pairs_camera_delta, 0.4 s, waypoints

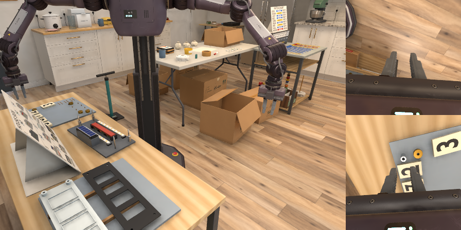R -862 -106 1331, 2 89 46, 80 -29 53, 26. L 457 -18 1125, 1 89 45, 85 23 -47, 26. Base. Camera 618, -1 -89 -46

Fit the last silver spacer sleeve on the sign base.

R: position x=+0 y=+72 z=+39 rotation rx=-0.2 ry=+0.3 rz=+0.4 | L: position x=+0 y=+0 z=+0 rotation rx=+0.0 ry=+0.0 rz=+0.0 | base forward=+0 left=+0 turn_left=+0.0
